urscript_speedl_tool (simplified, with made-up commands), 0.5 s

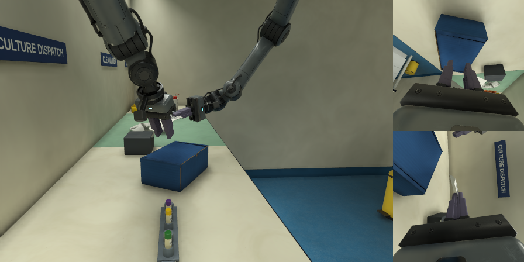R -74 168 963, -77 21 -60, -16 -98 -13, 0. L -92 178 739, 18 86 47, -91 -3 40, 28. Base. Camera 346, 0 23 97, 100 -2 0

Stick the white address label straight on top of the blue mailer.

right: speedl(in_tool([0.165, -0.008, 0.060, -0.04, 0.81, -0.16]), a=5)
right: rq_move(255)
left: speedl(in_tool([0.000, 0.000, 0.000, 0.00, 0.00, 0.00]), a=5)
left: rq_move(179)
set_base([0.000, 0.000, 0.000])
